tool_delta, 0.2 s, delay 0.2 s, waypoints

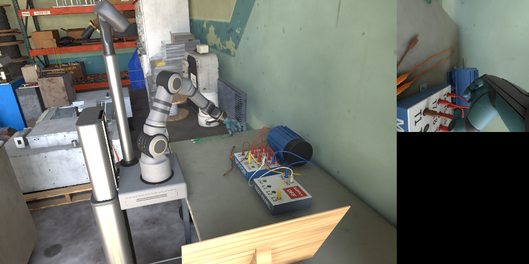R 172 612 1299, 37 80 -47, 82 -5 57, 19, tips 14 18 90, 14 61 92, 5 37 62. Base. Camera 764, -2 41 91, 100 6 0

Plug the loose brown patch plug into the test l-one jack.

R527535435518556539501t500500500i499501500m500500499 B500501500
